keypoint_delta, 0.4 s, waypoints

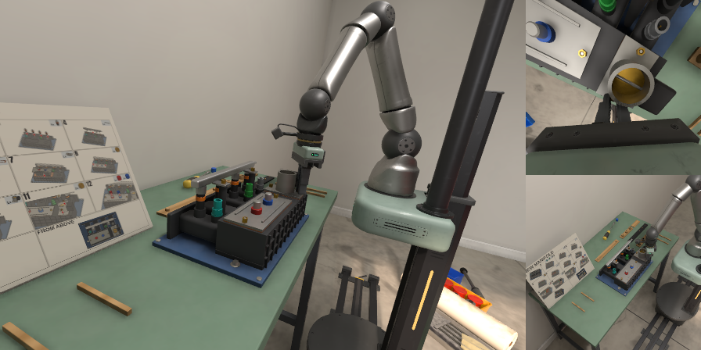R 129 205 671, 0 100 0, -17 0 98, 9. Base. Camera 311, 3 26 97, 99 -12 0

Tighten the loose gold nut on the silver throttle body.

R499500498485500512517500488 B500500500
